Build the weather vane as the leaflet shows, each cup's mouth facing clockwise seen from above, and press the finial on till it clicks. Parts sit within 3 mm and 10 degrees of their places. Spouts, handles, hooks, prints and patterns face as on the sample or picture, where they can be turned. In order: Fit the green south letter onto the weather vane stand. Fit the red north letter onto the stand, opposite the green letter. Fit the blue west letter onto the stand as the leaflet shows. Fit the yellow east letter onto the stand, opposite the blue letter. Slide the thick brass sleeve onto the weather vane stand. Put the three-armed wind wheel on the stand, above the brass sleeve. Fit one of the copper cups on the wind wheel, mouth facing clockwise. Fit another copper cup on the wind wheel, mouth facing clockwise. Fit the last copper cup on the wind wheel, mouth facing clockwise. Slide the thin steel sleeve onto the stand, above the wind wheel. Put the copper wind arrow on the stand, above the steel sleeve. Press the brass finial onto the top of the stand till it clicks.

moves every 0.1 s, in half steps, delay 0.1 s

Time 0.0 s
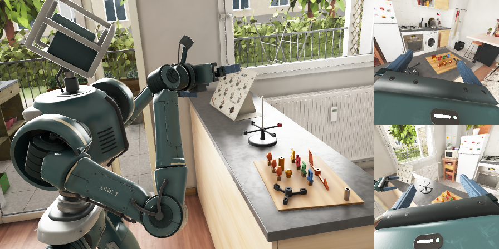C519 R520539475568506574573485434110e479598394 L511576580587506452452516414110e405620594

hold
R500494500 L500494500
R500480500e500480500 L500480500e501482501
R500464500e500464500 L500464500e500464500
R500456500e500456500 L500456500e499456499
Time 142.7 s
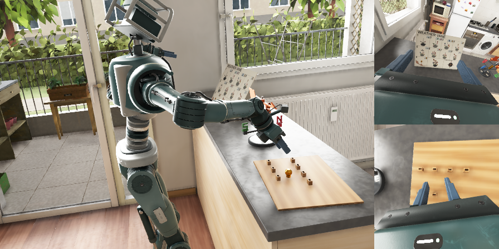C519 R579627517555582516528500404039e495563458 L480558734595528515515501401110e393600690

R503540467500504500500
R501530487
R501516499
hold
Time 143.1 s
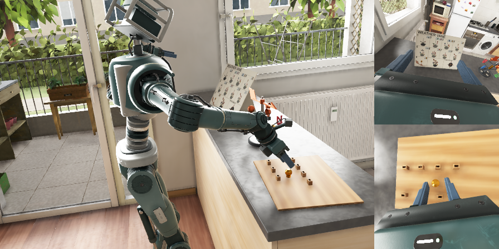C519 R579636509555582515525500403039e493564458 L480558734595528515515501401110e393600690

R500500500
hold
hold
R503510506
R505522510
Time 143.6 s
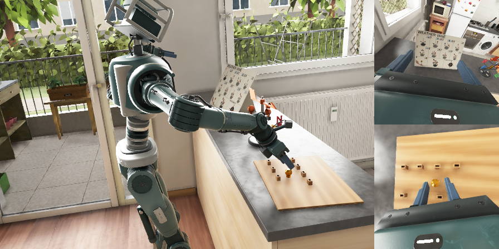C519 R579636509555582515525500403039e494564458 L480558734595528515515501401110e393600690

R506532511
R506532511
R507530507e524498509
R507528504
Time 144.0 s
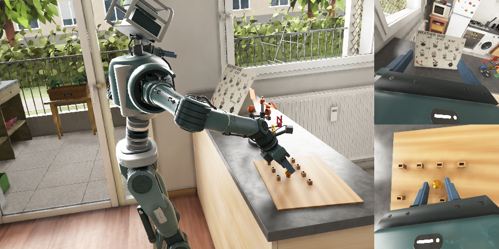C519 R580643511555582515525500403039e498565459 L480558734595528515515501401110e393600690

R506524503
R504522501
hold
R500504500
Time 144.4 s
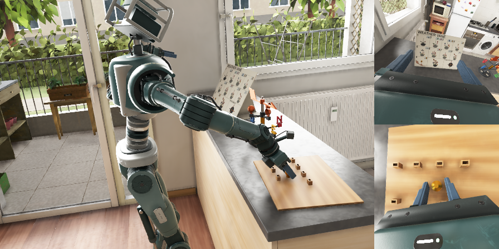C519 R582648512555582515525500403039e501565461 L480558734595528515515501401110e393600690

hold
R500500500499500499461
hold
R500500500500500500500
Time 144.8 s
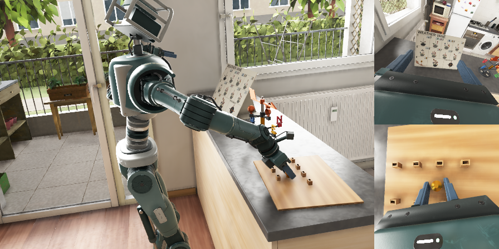C519 R581648512555582515525500403035e502565461 L480558734595528515515501401110e393600690

R500500500
hold
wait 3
R502484504
R500468511
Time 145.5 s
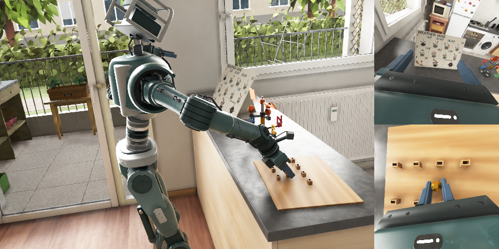C519 R582648512555582515525500403023e502565461 L480558734595528515515501401110e393600690

R501452534
R501444555500498500500
R504434572500496500500
R503432576
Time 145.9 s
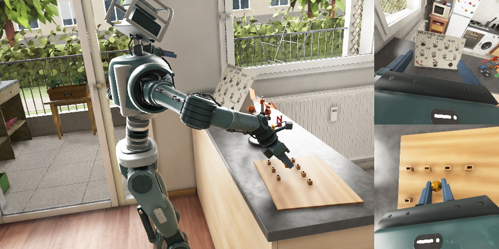C519 R582639518556582515526500403023e502564462 L480558734595528515515501401110e393600690

R503430582500498500500
R503430582500498500500
R503432582500496500500e548474536
R505432583e551470542
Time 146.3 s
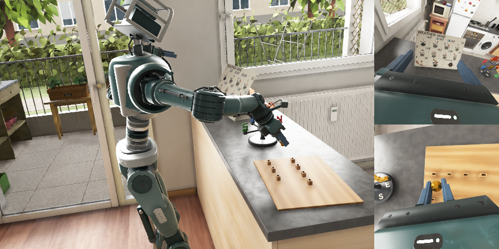C519 R583624535555582516527500404023e511561467 L480558734595528515515501401110e393600690

R503434585500498500500e551472545
R503434585500498500500e550472549
R503434582500498500500e549468556
R503436582500496500500e543464556
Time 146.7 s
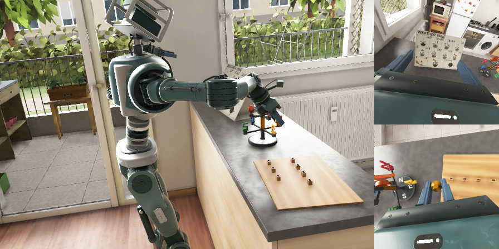C519 R583610553555582517529500404023e522555476 L480558734595528515515501401110e393599690

R505436583
R505440583
R503442585501498499500
R503448585
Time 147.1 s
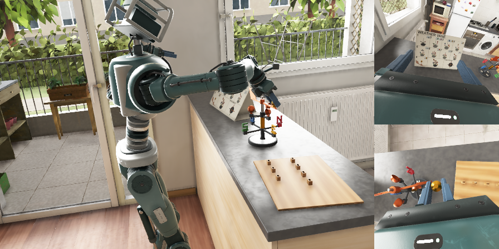C519 R584597571554582518531500405023e531548490 L480558734595528515515501401110e393600690

R503454585500496500500
R503464585e524474577
R505480583e520480576
R503494579501498499500e517490570
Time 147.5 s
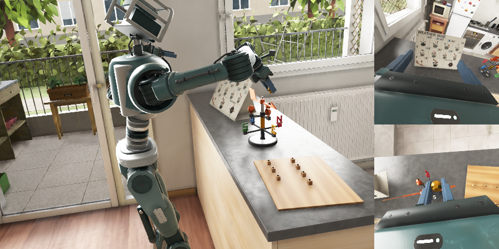C519 R585588587554582519533500406023e537542506 L480558734595528515515501401110e393600690

R495510555
R490520529
R490522507
R494518500
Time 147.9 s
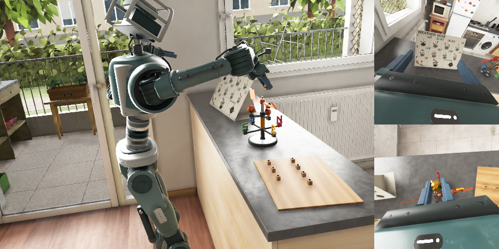C519 R584588601554582520534501406023e539541517 L480558734595528515515501401110e393600690

R499512499
hold
hold
R500498500
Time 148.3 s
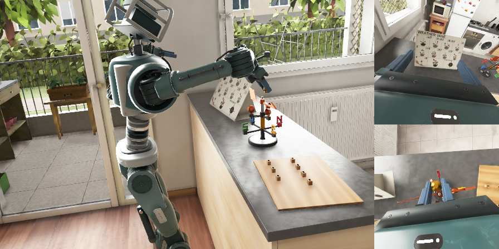C519 R583591602554582520534501406023e540543517 L480558734595528515515501401110e393600690

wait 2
R487502496
R476506491
R475506488
R483506492
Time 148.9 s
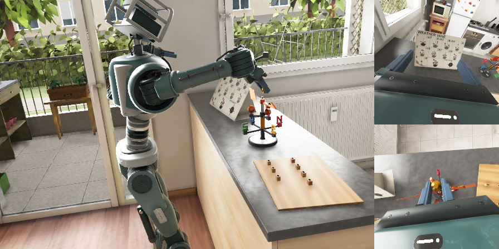C519 R581592601554582520534501406023e540543515 L480558734595528515515501401110e393600690

R490508496
R496512499
R499512501
R501512501
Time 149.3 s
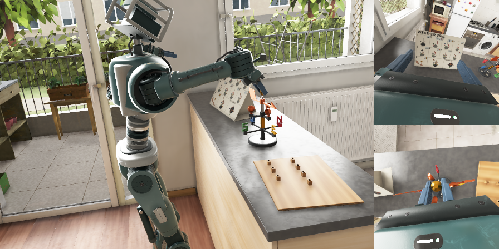C519 R578593600554582520534501406023e539543514 L480558734595528515515501401110e393600690

R500510500
R500508500
R500506500
hold
